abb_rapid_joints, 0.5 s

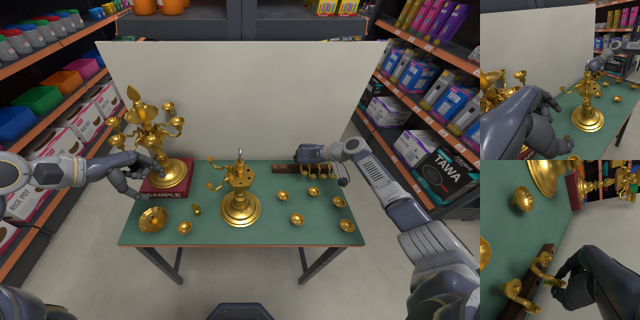R joints 45 57 -67 53 95 -56 -116, 660 -253 82, 61 1 -79, 0 100 1, 0, tips 14 35 123, 17 56 125, 7 44 68, -10 40 61, -21 40 55. L joints 91 64 -70 118 104 -71 5, 386 211 292, -6 -52 -85, -90 40 -18, 32, tips 15 -14 124, 15 -79 125, 6 -43 74, -10 -40 66, -21 -39 59. Torso joints 592. Base. Head 0 47. Camera 113 0 673, 68 0 -73, 0 -100 0
T_ROB_R: MoveAbsJ [44.5,57.1,-66.8,52.7,95.3,-56.1,-116.1], vmax, fine, tool0;
T_ROB_R: g_MoveTo 0.0;
T_ROB_R: Set_thumb [14.4,34.9,123.3];
T_ROB_R: Set_index [16.8,56.2,125.1];
T_ROB_R: Set_middle [6.6,43.7,68.5];
T_ROB_R: Set_ring [-9.6,40.0,60.9];
T_ROB_R: Set_little [-21.1,39.6,55.1];
T_ROB_L: MoveAbsJ [90.5,63.9,-70.3,117.6,103.5,-71.1,4.6], vmax, fine, tool0;
T_ROB_L: g_MoveTo 31.8;
T_ROB_L: Set_thumb [14.6,-14.4,124.4];
T_ROB_L: Set_index [14.9,-78.9,125.4];
T_ROB_L: Set_middle [6.0,-43.5,74.3];
T_ROB_L: Set_ring [-9.7,-40.3,65.8];
T_ROB_L: Set_little [-21.4,-39.0,59.4];
Set_torso [591.8];
Set_base [0.0,0.0,0.0];
Set_head [-0.1,46.9];

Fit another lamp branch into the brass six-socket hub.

T_ROB_R: MoveAbsJ [54.5,58.8,-74.5,80.9,87.8,-58.1,-92.5], vmax, fine, tool0;
T_ROB_R: Set_thumb [19.2,62.9,111.3];
T_ROB_R: Set_index [21.3,28.5,110.3];
T_ROB_R: Set_middle [6.7,43.8,63.2];
T_ROB_R: Set_ring [-9.6,41.0,57.2];
T_ROB_R: Set_little [-21.3,40.8,51.5];
T_ROB_L: MoveAbsJ [90.6,63.8,-70.4,117.6,103.4,-71.1,4.5], vmax, fine, tool0;
T_ROB_L: g_MoveTo 32.0;
T_ROB_L: Set_thumb [14.7,-14.4,124.4];
T_ROB_L: Set_index [14.9,-78.7,125.4];
T_ROB_L: Set_middle [6.0,-43.5,74.4];
T_ROB_L: Set_little [-21.3,-39.1,58.8];
Set_torso [592.7];
